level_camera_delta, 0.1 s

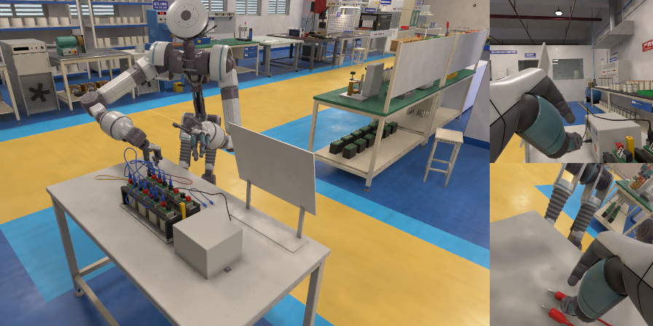R -498 889 1756, 2 100 3, 51 -3 86, 10, tips 21 37 153, 23 80 155, 9 54 93. L -190 664 1423, 2 62 -78, -65 60 46, 8, tips 22 -38 154, 23 -79 155, 9 -54 93. Base. Camera 920, 1 44 90, 100 -3 0

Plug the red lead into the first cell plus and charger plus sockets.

R500507501500500500501t500500500i499500500m500500500 L500500500500500500501t500500500i500500500m500500499 B500500500
